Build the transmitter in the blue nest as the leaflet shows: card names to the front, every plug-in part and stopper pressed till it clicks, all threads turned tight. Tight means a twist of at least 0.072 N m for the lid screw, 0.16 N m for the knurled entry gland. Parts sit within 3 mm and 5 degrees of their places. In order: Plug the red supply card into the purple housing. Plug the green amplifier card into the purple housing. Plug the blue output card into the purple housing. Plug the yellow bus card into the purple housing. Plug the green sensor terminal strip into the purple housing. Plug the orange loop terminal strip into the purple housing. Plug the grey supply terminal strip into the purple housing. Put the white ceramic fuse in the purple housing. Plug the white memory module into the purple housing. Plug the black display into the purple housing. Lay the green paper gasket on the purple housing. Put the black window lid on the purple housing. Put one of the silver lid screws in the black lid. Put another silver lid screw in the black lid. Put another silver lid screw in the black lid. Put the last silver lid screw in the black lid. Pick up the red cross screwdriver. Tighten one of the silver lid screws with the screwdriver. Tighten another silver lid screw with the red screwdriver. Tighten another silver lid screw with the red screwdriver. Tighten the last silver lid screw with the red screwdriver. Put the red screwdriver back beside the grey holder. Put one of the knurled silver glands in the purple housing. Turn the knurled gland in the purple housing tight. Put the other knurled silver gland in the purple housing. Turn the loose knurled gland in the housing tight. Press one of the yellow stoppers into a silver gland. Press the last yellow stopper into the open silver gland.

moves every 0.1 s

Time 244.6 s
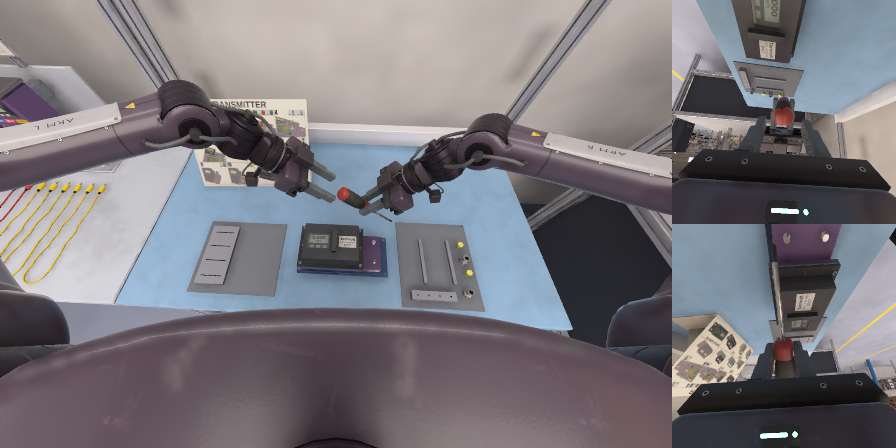C560 R517622333433575500499499400027e618552283 L500604333574567499501500600050e387547288 E500560

R499500498 L499499498
hold
hold
hold
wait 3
L507505498
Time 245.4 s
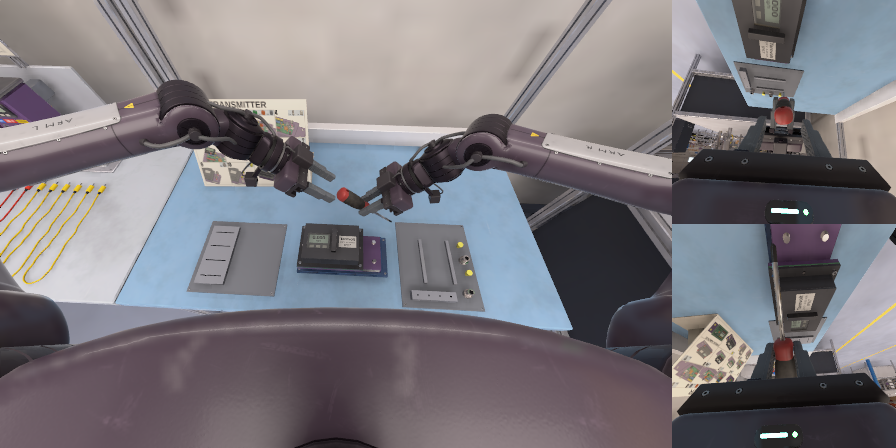C560 R517623333433575500499499400027e618552283 L500604333574567500500500600050e387547288 E500560

L514512498
L518517499
L520517499
L520517498
L518516499
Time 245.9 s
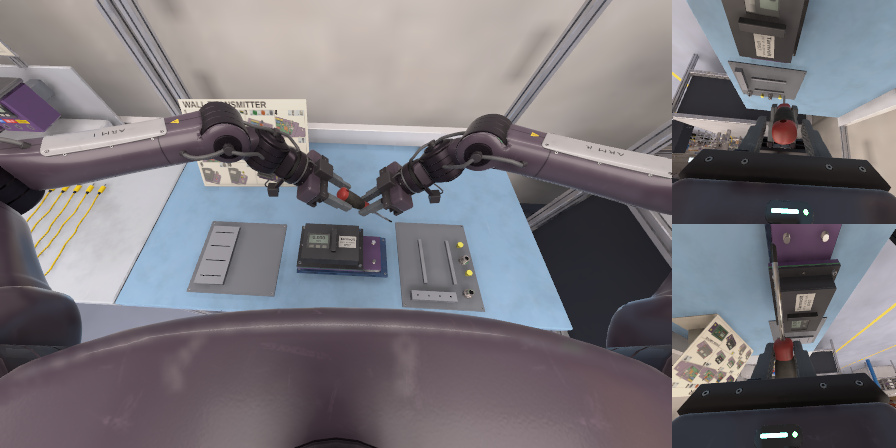C560 R517623333433575500499499400027e618552283 L510613333574567499501501600050e393551294 E500560

L514513499
L510509498
R499499499
L501500498
hold
L499499499500500499460
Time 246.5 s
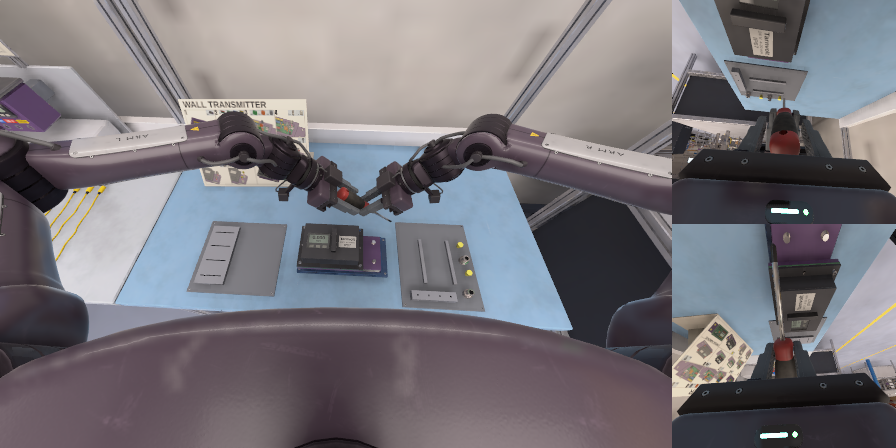C560 R517622333433575500499499400027e618552283 L514616333574567499501500600050e397553297 E500560

L499500499500500500460
L500500499500500500460
hold
L500499498500500500461
L499499498
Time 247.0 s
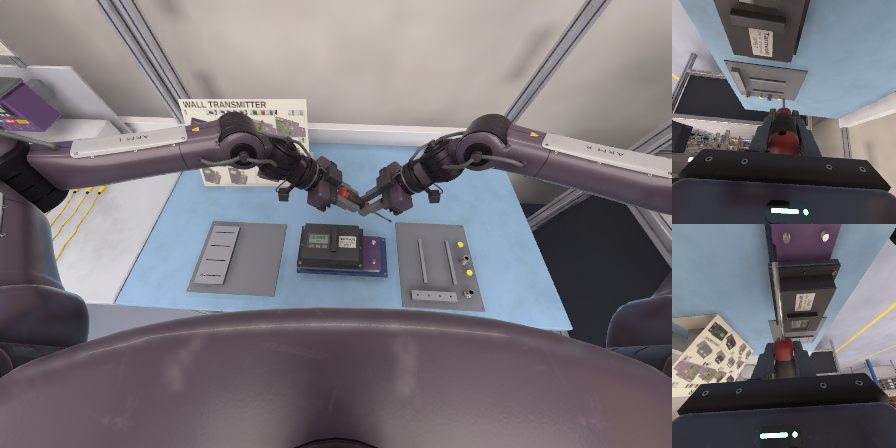C560 R517622333433575500499499400027e618552283 L514617333574567499500500600033e397554297 E500560

hold
hold
hold
hold
R500500499500500500521
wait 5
